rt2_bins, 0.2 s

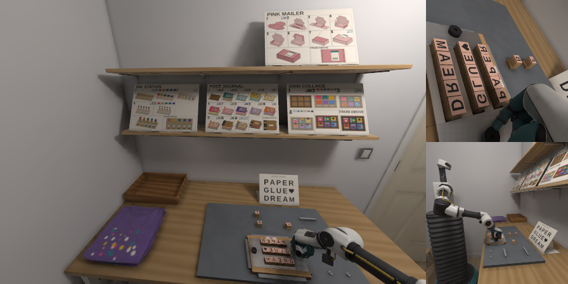R 373 -511 60, 0 -1 -100, 92 40 0, 8, tips 14 32 124, 16 66 126, 7 45 63, -10 42 57, -22 41 51. Base. Camera 80 -32 757, 90 -24 -37, -26 -96 0

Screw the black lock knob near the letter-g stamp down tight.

0 129 129 128 128 127 91 255 128 128 128 128 128 128 128 128 128 128 128 128 127 129 127 128 128 128
